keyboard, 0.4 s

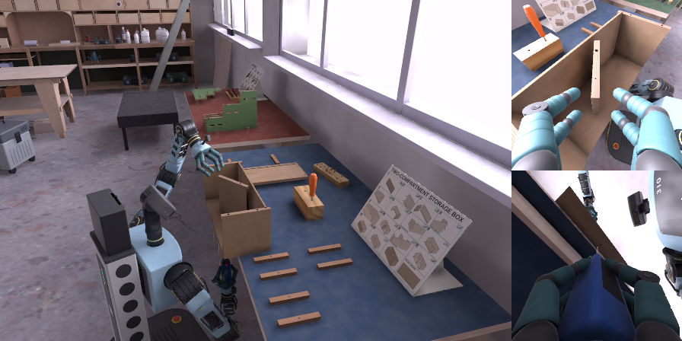R -141 1127 1338, 0 -100 1, -59 0 -81, 15, tips 19 -15 129, 19 16 130, -19 18 130, -19 -17 130. L -179 676 1431, 58 67 -46, -62 -1 -78, 44, tips 19 30 131, 19 -30 131, -19 -30 131, -19 30 131. Base. Camera 1735, 0 43 90, 100 1 0

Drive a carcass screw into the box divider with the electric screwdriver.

R> x15 L> d20 f20 s13 e1 x20 thumb 0 -4 0 index 0 6 0 middle 0 6 -1 ring 0 -7 -1
